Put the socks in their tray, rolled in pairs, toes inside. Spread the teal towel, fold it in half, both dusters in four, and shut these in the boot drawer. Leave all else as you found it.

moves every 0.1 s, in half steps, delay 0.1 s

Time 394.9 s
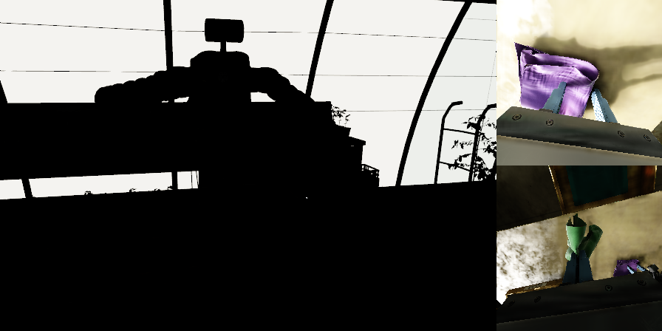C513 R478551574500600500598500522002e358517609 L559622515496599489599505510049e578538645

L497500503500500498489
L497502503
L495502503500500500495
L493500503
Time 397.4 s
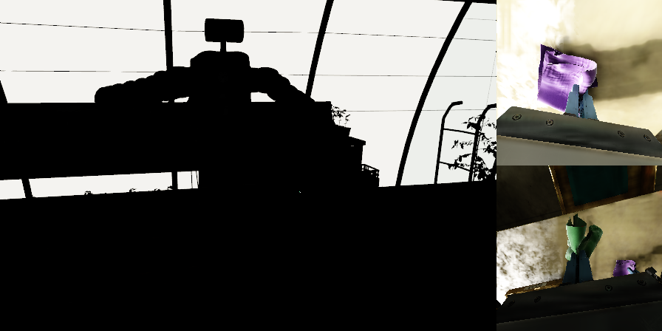C513 R478552574500600500598500522002e358517609 L552617514490599488599511510004e578538645

L491468502501500504500
L492468500499500504500
L495482503
L499492504500500502500
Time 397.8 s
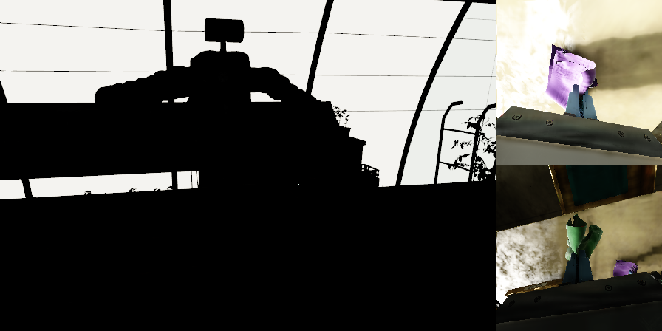C513 R478552574500600500598500522002e358517609 L550611514488599488599513510004e580535645

hold
hold
hold
L499496504
hold
L501496504
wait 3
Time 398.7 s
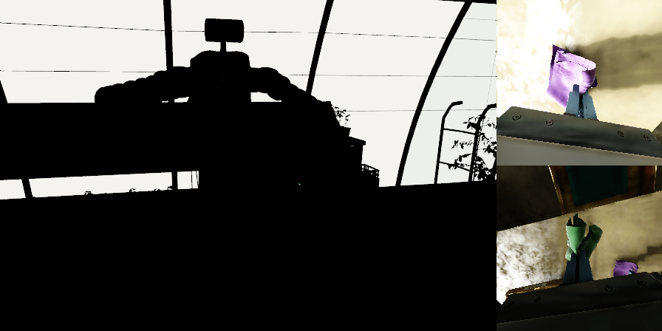C513 R478552574500600500598500522002e358517609 L550611514487599489599514510004e581535645

L487482503
L477468503
L472460504
L476462507
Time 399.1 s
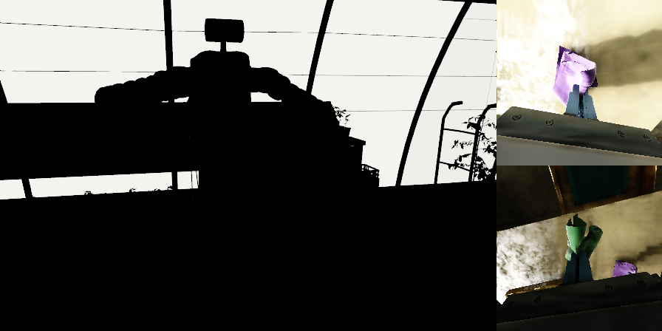C513 R478552574500600500598500522002e358517609 L547608514488599488599514510004e581534645

L475460509
L481462510
L485460513502500498500
L486460517505498495500
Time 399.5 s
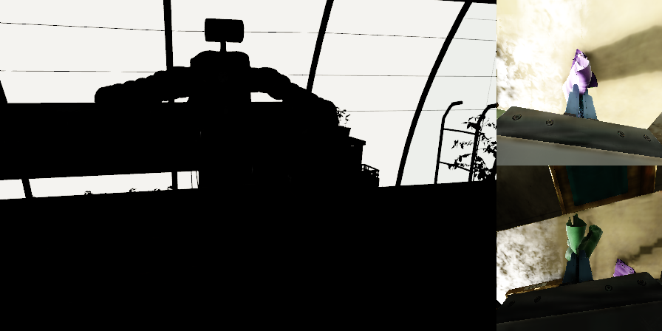C513 R478552574500600500598500522002e358517609 L542599516488599489599513510004e583530645

L487460520506498493500
L489462522505498495500e483480486
L493472515503500497500
hold
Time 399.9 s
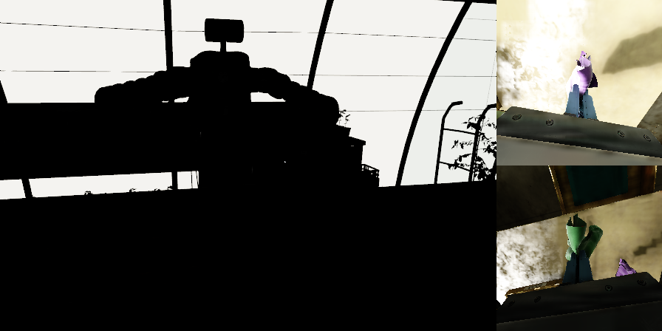C513 R478552574500600500598500522002e358517609 L539592519492599492599509512004e585526645

hold
hold
hold
L501496504
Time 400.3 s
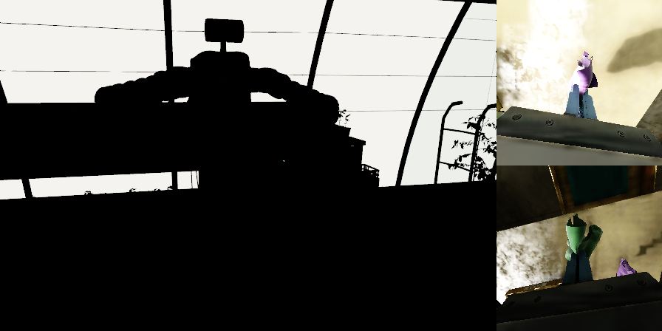C513 R478552574500600500598500522002e358517609 L539593519492599492599508511004e584526644

L503496505
hold
hold
hold
